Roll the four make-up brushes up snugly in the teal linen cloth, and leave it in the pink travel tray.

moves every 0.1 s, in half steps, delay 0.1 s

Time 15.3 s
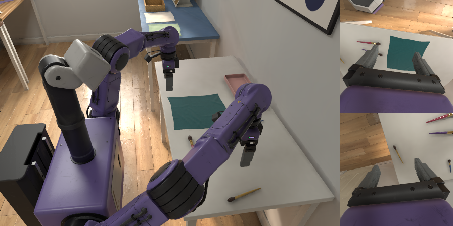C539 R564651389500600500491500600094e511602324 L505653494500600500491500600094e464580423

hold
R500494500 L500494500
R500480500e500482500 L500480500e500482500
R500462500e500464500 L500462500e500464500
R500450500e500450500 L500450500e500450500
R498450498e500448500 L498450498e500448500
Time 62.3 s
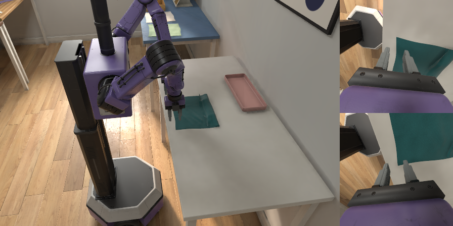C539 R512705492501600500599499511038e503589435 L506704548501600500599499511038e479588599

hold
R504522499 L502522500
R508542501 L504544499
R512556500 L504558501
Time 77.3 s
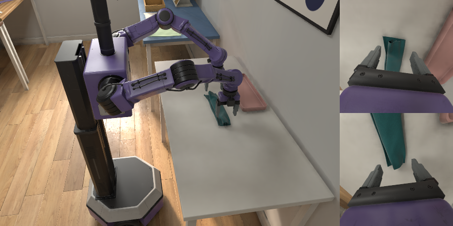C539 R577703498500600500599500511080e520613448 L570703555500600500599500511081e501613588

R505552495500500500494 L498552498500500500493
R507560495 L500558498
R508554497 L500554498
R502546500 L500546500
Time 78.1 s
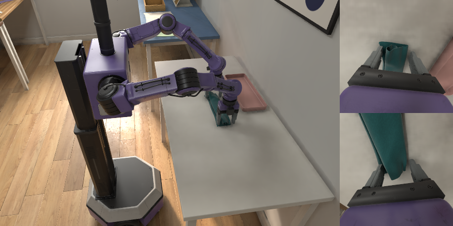C539 R578717498500600500599500511070e523621450 L569716555500600500599500511072e504620587

R504502501500500500465 L504502501500500500478
L504502501
R504502501500500500490 L506502501500500498490
R504502499500500500490 L506504501500500498490
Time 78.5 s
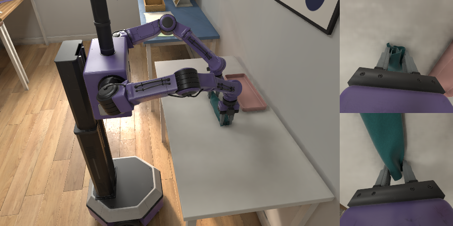C539 R579717498500600500599500511035e523622450 L570717555499600500599501511036e504620586

R504502499500500500490 L504504501500500500490
R504502499500500500490 L504504501500500500490
R504502499500500500493 L504504501500500500490
R504502499500500500492 L502504500500500500492
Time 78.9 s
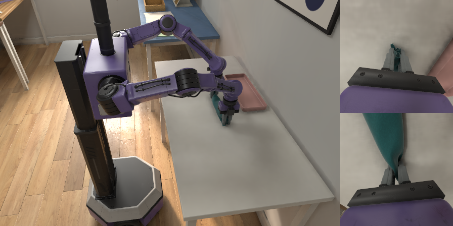C539 R579717498500600500599500511015e523622450 L570717555500600500599500511017e504621586

L502504500500500500492
hold
hold
hold
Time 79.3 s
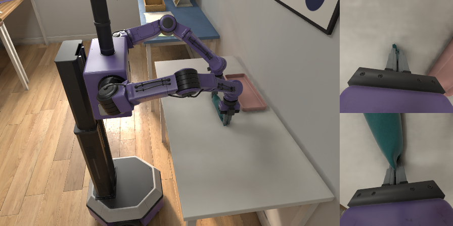C539 R579717498500600500599500511008e523622450 L571717555500600500599500511007e505621586

hold
hold
R502486500 L500488502
R502468498 L501470504
R502452498e489464498 L499452504e490474514
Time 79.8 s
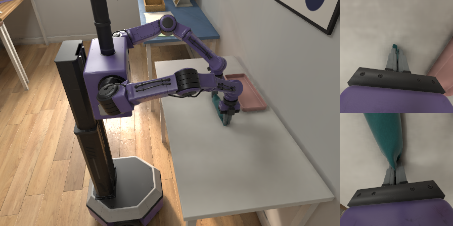C539 R580716498499600500599500511008e523622450 L571716555500600500599500511007e504621586

R497442496e487460496 L496440503e488470514
R495434497 L496432503
R496428499 L496428503
R498424498 L496426503
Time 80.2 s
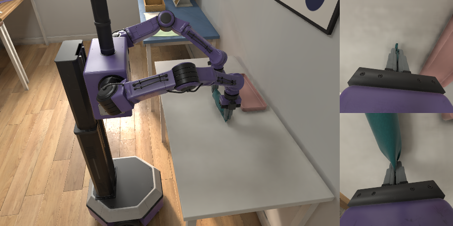C539 R579706497500600500599500511008e521616449 L570706556500600500599500511007e502616588

R498428498 L496428501
R496448499 L496448501
L498472500
hold
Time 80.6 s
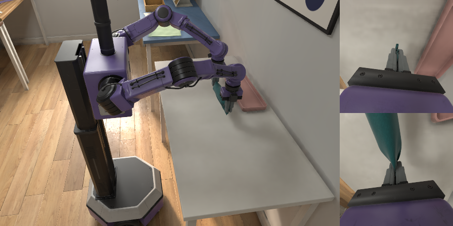C539 R579695497500600500599500511008e519610447 L570695556500600500599500511007e499609589

hold
hold
hold
hold
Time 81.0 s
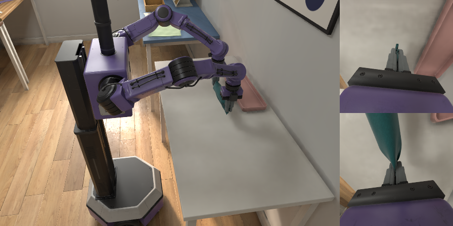C539 R579695497500600500599500511008e519609447 L570695556500600500599500511007e499609589

hold
hold
hold
hold
hold
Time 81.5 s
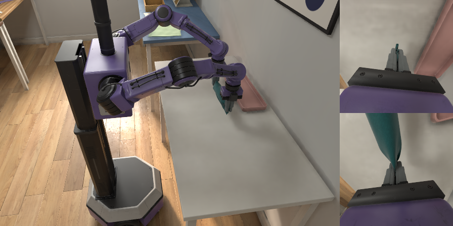C539 R579695497500600500599500511008e519609447 L570695556500600500599500511007e499609589

hold
hold
hold
hold
hold
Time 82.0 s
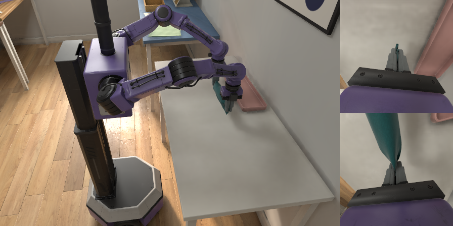C539 R579695497500600500599500511008e519609447 L570695556500600500599500511007e499609589

hold
hold
hold
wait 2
B504500502
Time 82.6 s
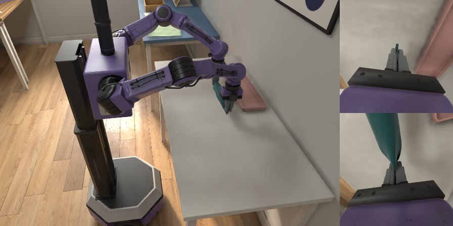C539 R579695497500600500599500511008e519609447 L570695556500600500599500511007e499609589

B516500507
B531500513
B545501519
B553501523
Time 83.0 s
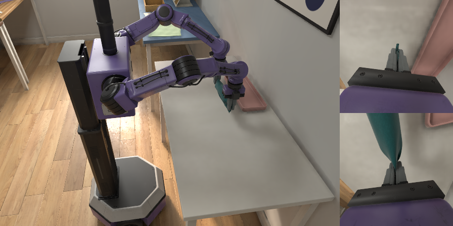C539 R584694500500600501599500513008e526609450 L574694559501600500599499512007e504609591

L505504505 B555501524
B549501521
R496494499500500498500 B538501517
R493494497 L493494497 B523500509
